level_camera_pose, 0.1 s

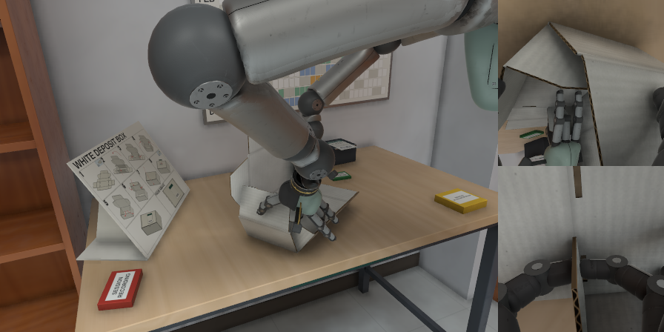R 154 501 987, -5 100 -1, -60 -4 -80, 0, tips 0 -11 127, 23 81 143, 0 5 129, -23 80 144. L 77 414 737, -13 83 54, -95 -27 18, 126, tips 0 74 144, 23 -101 131, 0 -73 145, -23 -103 129. Base. Camera 511, -2 35 94, 100 6 0
R538625497495600499440496420000t500500500i500500500m500500500r500500500 L519603434487583554405473518126t500500500i500500500m500500500r500500500 B500500500

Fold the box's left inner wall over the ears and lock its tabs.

R539629497499600502440501420000t500510495i500496502m500483489r500497501 L520605436479580556410461521122t500497500i500498498m500505502
